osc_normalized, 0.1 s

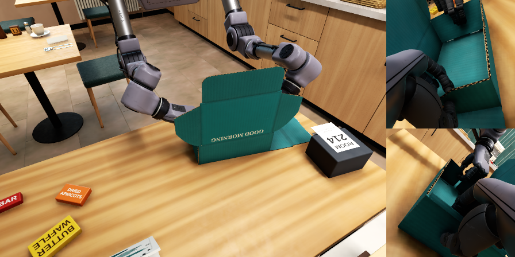R 562 -112 53, 12 23 -97, 15 96 24, 11, tips 14 35 123, 22 61 124, 5 61 125, -12 44 56, -28 40 51. L 603 123 41, -10 -9 -99, -29 95 -5, 0, tips 13 -37 109, 21 -49 109, 5 -45 62, -12 -43 56, -28 -40 50. Base. Camera 1101 -300 567, -71 25 -66, 36 93 -4

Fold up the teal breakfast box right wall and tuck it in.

[0.002, 0.001, -0.021, -0.049, 0.003, -0.002, 1.00, 0.000, 0.000, 0.000, 0.000, 0.000, 0.000, 0.000, 0.000, 0.000, 0.000, 0.000, 0.000, 0.000, 0.000, 0.000, 0.000, 0.000, 0.000, 0.000, 0.000, 0.000, 1.00, 0.000, 0.000, 0.000, 0.000, 0.000, 0.000, 0.000, 0.000, 0.000, 0.000, 0.000, 0.000, 0.000, 0.000, 0.000, 0.000, 0.000, 0.000]
